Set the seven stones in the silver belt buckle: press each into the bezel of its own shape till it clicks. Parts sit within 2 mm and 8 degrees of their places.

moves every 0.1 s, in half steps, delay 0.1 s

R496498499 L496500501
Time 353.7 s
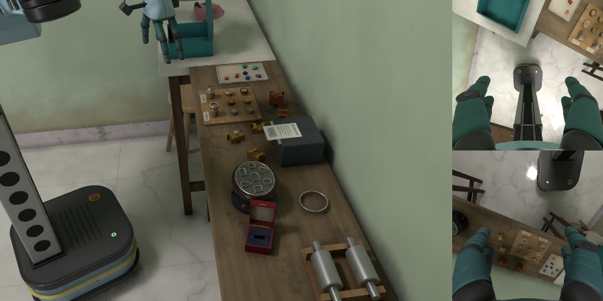C541 R458616487500600500447500585112t519434631i519566631m481566631r481434631e423557419 L424591568500600500553500415112t519566631i519434631m481434631r481566631e366549617

B501498497
B505494490
R498500499 L498498499 B510487479
B515480467
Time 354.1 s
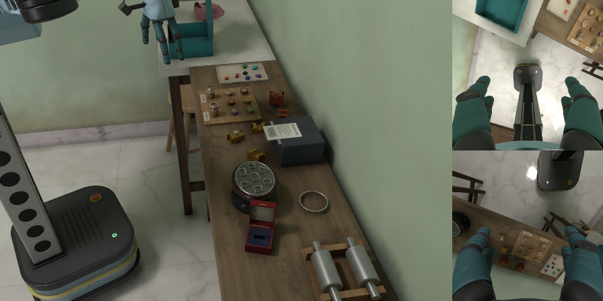C541 R458615484500600500448500586112t519434631i519566631m481566631r481434631e423557417 L426591567500600500551500414112t519566631i519434631m481434631r481566631e368549616

B520473456
B524468447
B527462439
B530457432
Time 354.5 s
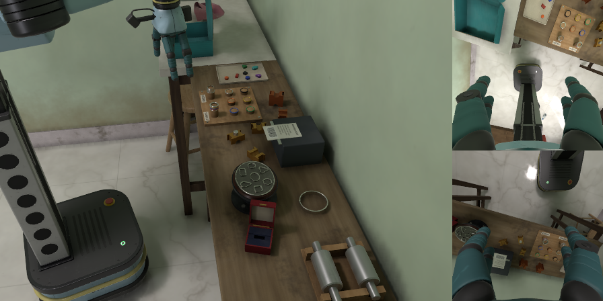C541 R467616464500600500460500592112t519434631i519566631m481566631r481434631e424557403 L446591549500600500540500408112t519566631i519434631m481434631r481566631e392549607

B533453425
B534451420
B535448417
B536447416
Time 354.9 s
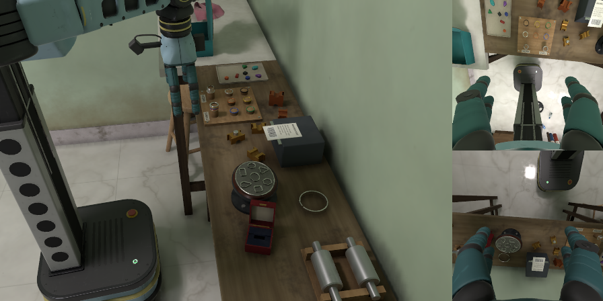C541 R475616427500600500481500598112t519434631i519566631m481566631r481434631e419557378 L473591515500600500519500402112t519566631i519434631m481434631r481566631e431549584

B536447416
B535448417
B534450420
B533453424
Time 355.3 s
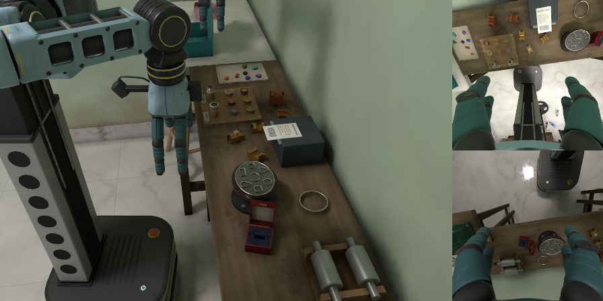C541 R474616385500600500504500600112t519434631i519566631m481566631r481434631e408557351 L493591471500600500496500400112t519566631i519434631m481434631r481566631e468549549

B531457430
B528461437
B524467446
B520473456
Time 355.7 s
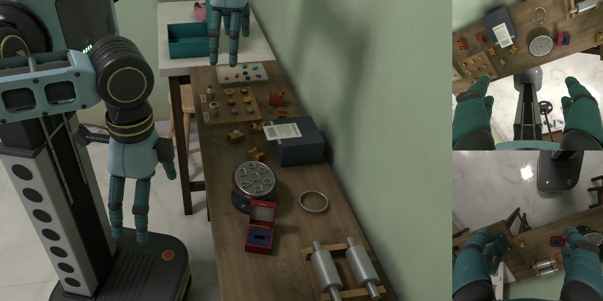C541 R466616352500600500524500597112t519434631i519566631m481566631r481434631e394557331 L501591433500600500476500403112t519566631i519434631m481434631r481566631e493549512

B515479466
B510486476
B505493487
hold
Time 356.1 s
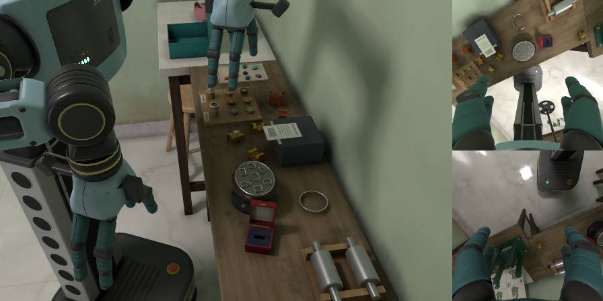C541 R460616337500600500532500595112t519434631i519566631m481566631r481434631e385557321 L502591415500600501468500405112t519566631i519434631m481434631r481566631e502549492

hold
hold
hold
hold
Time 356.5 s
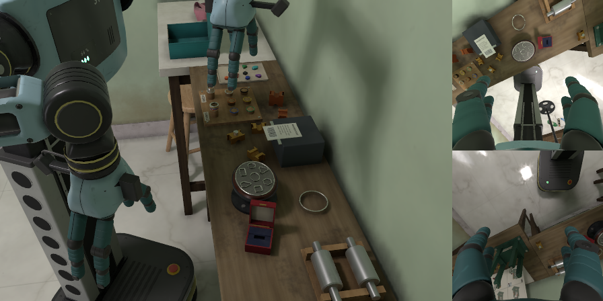C541 R459616338500600500532500595112t519434631i519566631m481566631r481434631e385557321 L502591416500600500467500405112t519566631i519434631m481434631r481566631e503549491

hold
hold
hold
hold
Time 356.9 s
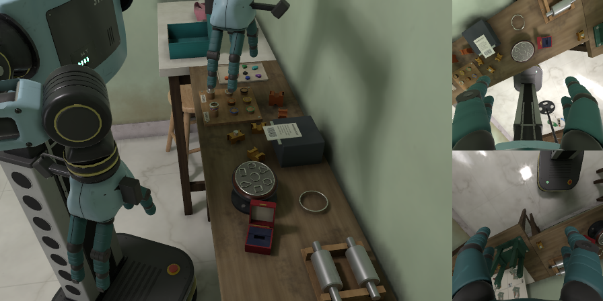C541 R459616337500600500533500595112t519434631i519566631m481566631r481434631e385557321 L502591415500600500467500405112t519566631i519434631m481434631r481566631e503549490

hold
hold
hold
hold
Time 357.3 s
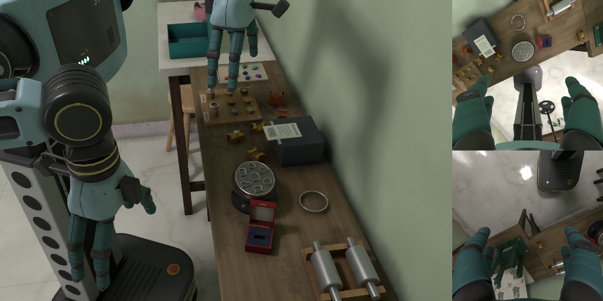C541 R460616337500600500533500595112t519434631i519566631m481566631r481434631e385557321 L502591415500600500467500405112t519566631i519434631m481434631r481566631e503549490

hold
L503504516499488502500t500493500i500507500m500507500r500493500
L508510528501474503500t500488500i500512500m500512500r500488500
L514520549501452504500t500488500i500512500m500512500r500488500
L521526566502436507500t500489500i500511500m500511500r500489500
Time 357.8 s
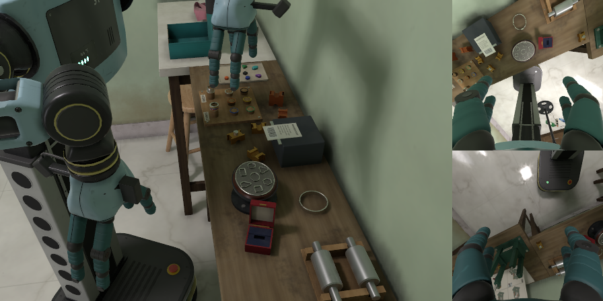C541 R459616337500600500533500595112t519434631i519566631m481566631r481434631e385557321 L502591416499600500472500404104t519560631i519439631m481439631r481561631e503549492

L526534582501420511500t500489500i500511500m500511500r500489500
L529538592500410513500t500489495i500511497m500511497r500489497
L530540596498404512500t500489490i500511493m500511493r500489493
L530540596496402511500t500491489i500513486m500513486r500487486
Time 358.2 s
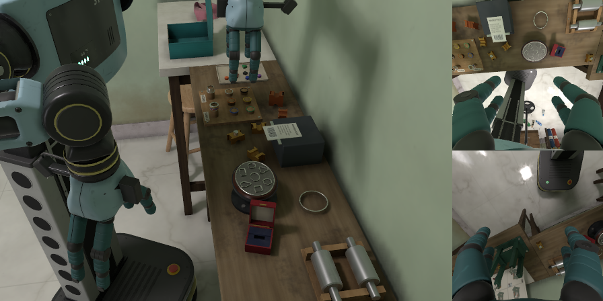C541 R460616337500600500533500595112t519434631i519566631m481566631r481434631e385557321 L506596427495600499511500401077t519546631i519453631m481453631r481548631e504552503

L530540596494402511500t500495492i500506491m500506491r500494491
L527540597494402511500t500496494i500505492m500505492r500495492e469524610
L527540599493402508500t500497499i500503500m500503500r500497500
L524540600493402508500t500489496i500516496m500516496r500484496
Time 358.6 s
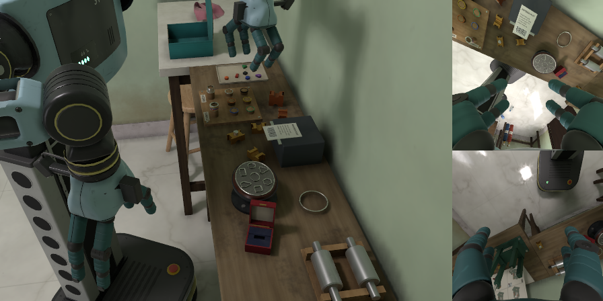C541 R460616337500600500533500595112t519434631i519566631m481566631r481434631e385557321 L511603442491599492561499421057t519537619i519463620m481463620r481537620e501557521

L522540602492402506500t500496499i500506499m500506499r500494499
L517540602492402506500t500492497i500513495m500513495r500487495
L515538604492402504500t500505501i500493499m500493499r500507499
L510538606493402502500t500505500
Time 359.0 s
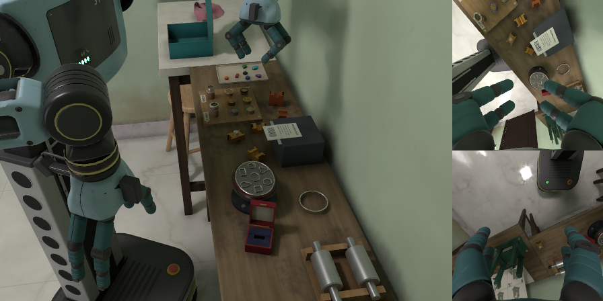C541 R460616337500600500533500595112t519434631i519566631m481566631r481434631e385558321 L515609457494598483593500464040t519529617i519473618m481473618r481527618e493562539

L505538609496402501500t500506501
L498538609496402501500
L495536612496400499500
L490536615496400499500
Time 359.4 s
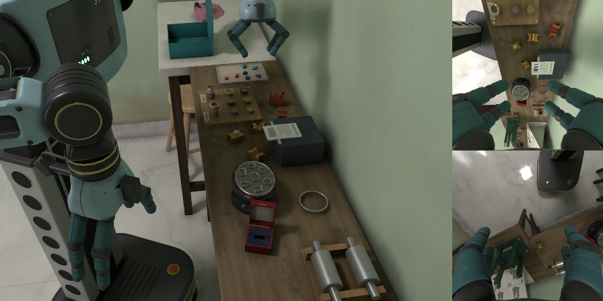C541 R460616337500600500533500595112t519434631i519566631m481566631r481434631e385557321 L517615474504597478599500517051t519534617i519466617m481466617r481534617e478570554

L485536617498400499500
L480534620500402500500e379548541
L475534622502402501500e379548530
L472534624502402501500
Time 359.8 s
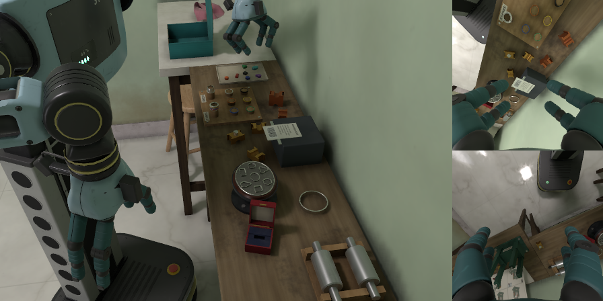C541 R459616338500600500533500595112t519434631i519566631m481566631r481434631e385557321 L515621493516597481575501566052t519534617i519466617m481466617r481534617e459577563

L470536625502400501500
L467540626502400501500
L464552631502402501500e380528493
L459568634502404501500e383522485
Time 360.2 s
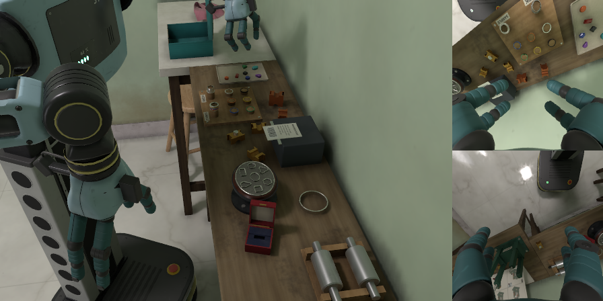C541 R459616338500600500533500595112t519434631i519566631m481566631r481434631e385557321 L511627513523597492530501595052t519534617i519466617m481466617r481534617e440584565

L451590631502410501500e390518477
L446606626502418501500e399510473
L446612615502428501500e420502474
L449606603502438501500e440482483
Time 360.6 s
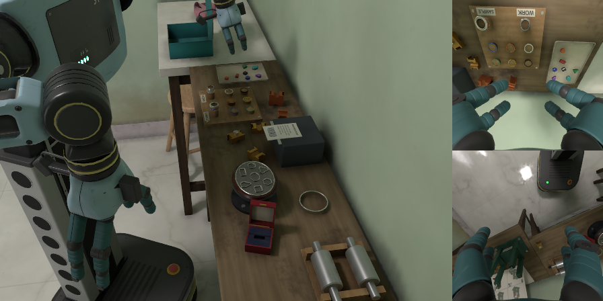C541 R459616338500600500533500595112t519434631i519566631m481566631r481434631e385557321 L505640533524597504480501598052t519534617i519466617m481466617r481534617e421587562

L459586581502450501500e465476491
L468564561502464501500e484472497
L482538536502478501500e497480501
hold
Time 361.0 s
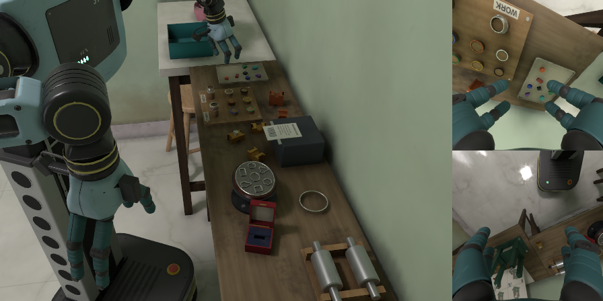C541 R459616338500600500533500595112t519434631i519566631m481566631r481434631e385557321 L498655548522597511451501587052t519534617i519466617m481466617r481534617e414584560

hold
hold
hold
hold
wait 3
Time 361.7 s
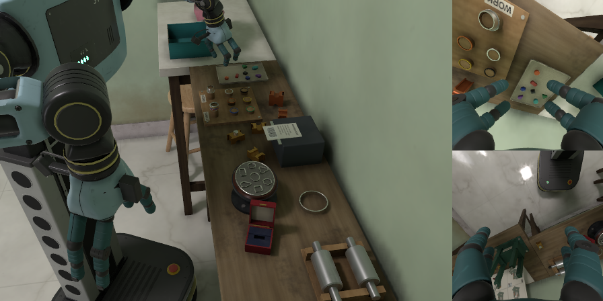C541 R459616338500600500533500595112t519434631i519566631m481566631r481434631e385557321 L497657550521597513447500585052t519534617i519466617m481466617r481534617e414583560

L514500515t500490492i500510492m500510492r500489492
L532500531
L558500555500498500500t500490493i500510493m500510493
L577500573t500493497i500508496m500508496r500492496e565510519
L594502587t500499499i500503499m500503499r500498499e582510520
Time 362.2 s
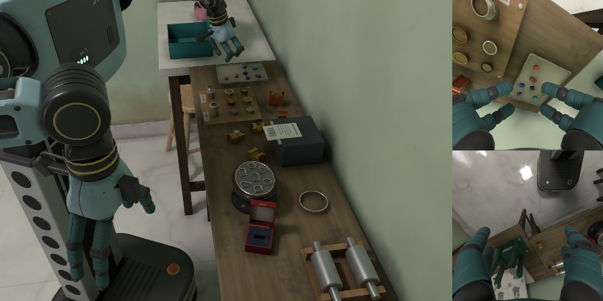C541 R459616337500600500533500595112t519434631i519566631m481566631r481434631e385557321 L501657554520597513447500585034t519525610i519474611m481474611r481525611e417583562

L600506594500498500500t500491495i500513492m500513492r500487492e593510518
L599524591503496499500t500497498i500505497m500505497r500495497
L590546584503496499500t500491496i500512493m500512493r500488493
L571568567t500502502i500496503m500496503r500504503
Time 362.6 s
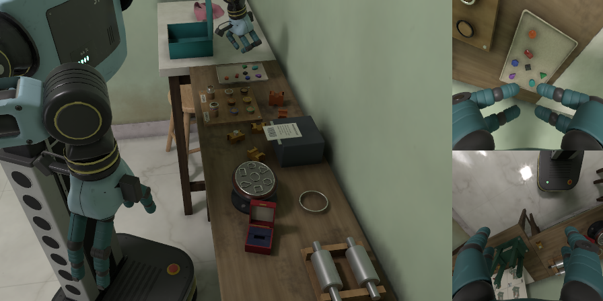C541 R459616338500600500533500595112t519434631i519566631m481566631r481434631e385557321 L516659568520597512446500584018t519518607i519484606m481484606r481516606e431584565

L551578550503498499500
L529572533e568486497
L515556520i500497502m500497502e554482496
L503534509r500501501
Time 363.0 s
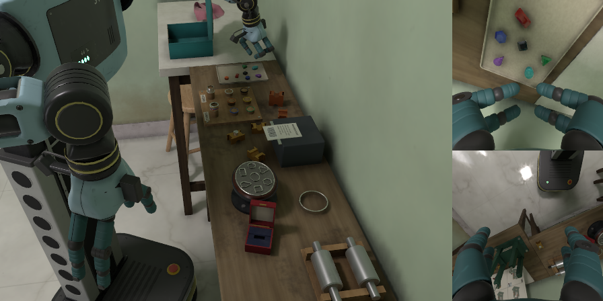C541 R460616338500600500533500595112t519434631i519566631m481566631r481434631e385557321 L526670577519597513445500583021t519519609i519482608m481481608r481518608e446583565

hold
L498504499
hold
hold
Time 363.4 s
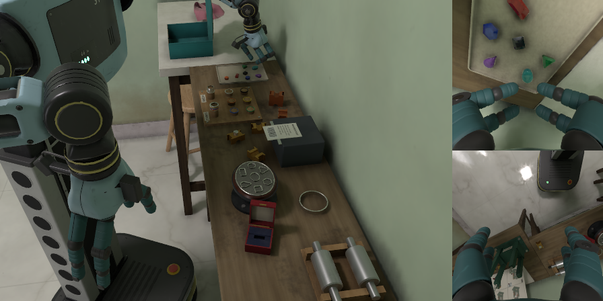C541 R460616338500600500533500595112t519434631i519566631m481566631r481434631e385557321 L527674578520597514444500583023t519520609i519481609m481481609r481520609e450582565

hold
L498500499
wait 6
L496496499
hold
hold
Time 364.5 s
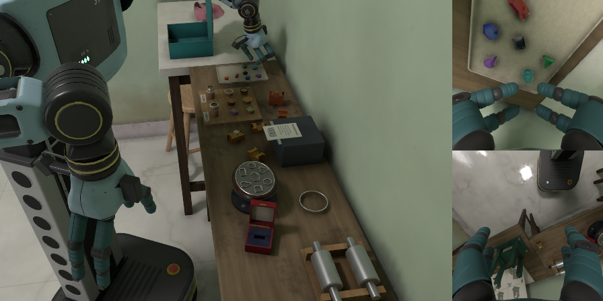C541 R460616338500600500533500595112t519434631i519566631m481566631r481434631e385557321 L527674578520597514444500583023t519520609i519481609m481481609r481520609e451581565

hold
hold
L497506501500496500500
L499512504500492500500
L499518504500490500500e522492497
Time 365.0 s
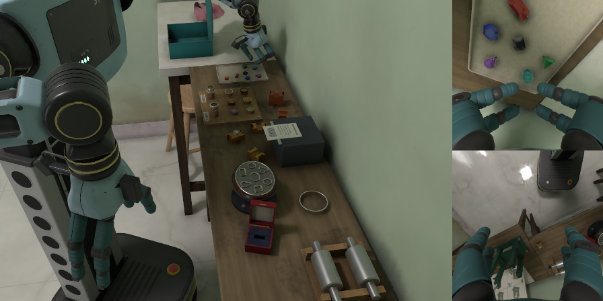C541 R460616338500600500533500595112t519434631i519566631m481566631r481434631e385557321 L526675578520597514444500583023t519520609i519481609m481481609r481520609e450581565

L499518504501490498500e524490497
L499518502
L498518499
L498512499
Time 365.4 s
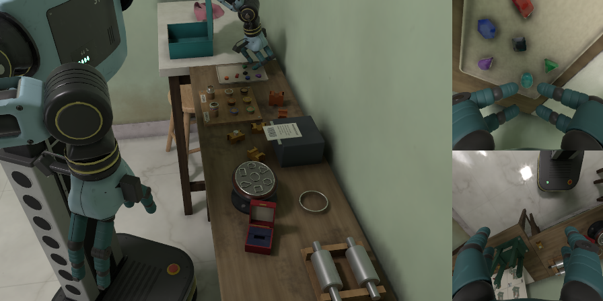C541 R460616338500600500533500595112t519434631i519566631m481566631r481434631e385557321 L527678579519597515440500580023t519520609i519481609m481481609r481520609e454580564

hold
hold
Lt500495500i500505500m500505500r500495500
hold
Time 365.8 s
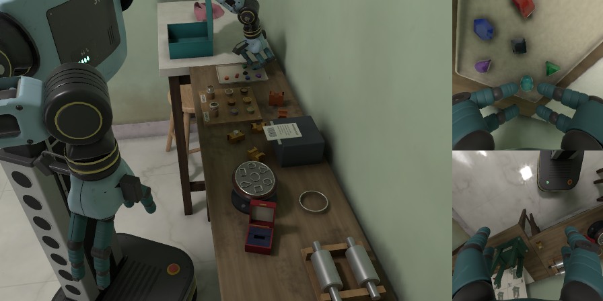C541 R460616338500600500533500595112t519434631i519566631m481566631r481434631e385557321 L527679579520597515440500580023t519519609i519481609m481481609r481519609e455580564

Lt500495500r500495500
Lt500495500i500505500m500505500r500495500
Lt500495500i500505500m500505500r500495500
Lt500495500i500505500m500505500r500495500
